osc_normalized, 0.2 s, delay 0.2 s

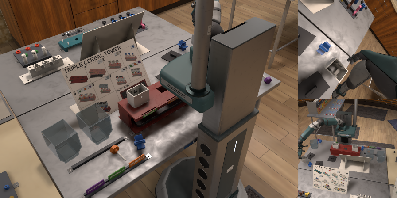R 540 -464 960, -46 -9 -89, 88 -17 -44, 96, tips 15 -11 123, 21 104 125, 4 104 125. Base. Camera -584 788 1811, 61 -44 -66, -62 -79 -4

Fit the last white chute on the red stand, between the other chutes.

[-0.003, -0.001, -0.175, 0.000, 0.000, 0.000, -1.00, 0.000, 0.000, 0.000, 0.000, 0.000, 0.000, 0.000, 0.000, 0.000, 0.000, 0.000, 0.000]
